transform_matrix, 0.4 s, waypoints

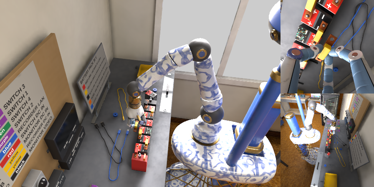R 436 44 176, -1 -1 -100, 100 -1 -1, 9, tips 0 -17 147, 7 7 143, -6 7 144. Base. Camera 304 771 1075, 11 -73 -67, -99 -16 2
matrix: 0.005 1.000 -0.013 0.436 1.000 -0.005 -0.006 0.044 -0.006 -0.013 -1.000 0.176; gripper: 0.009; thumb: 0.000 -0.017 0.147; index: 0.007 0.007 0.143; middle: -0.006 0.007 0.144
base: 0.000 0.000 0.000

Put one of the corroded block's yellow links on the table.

matrix: 0.005 1.000 -0.005 0.539 1.000 -0.005 -0.007 0.127 -0.007 -0.005 -1.000 0.116; gripper: 0.000; thumb: 0.000 -0.004 0.140; index: -0.001 -0.001 0.138; middle: 0.003 -0.002 0.137
